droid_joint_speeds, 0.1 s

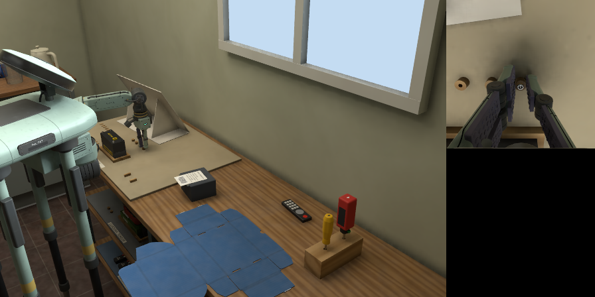R joints -75 105 82 108 -107 -92 -18, 665 149 40, 0 0 -100, -28 -96 0, 14. Torso joints 562. Base. Camera -576 -1372 980, 69 57 -45, 62 -78 -3

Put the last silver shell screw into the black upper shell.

[0.00, 0.00, 0.00, 0.00, 0.00, 0.00, 0.00, 0.95, 0.000, 0.000, 0.000, 0.00]
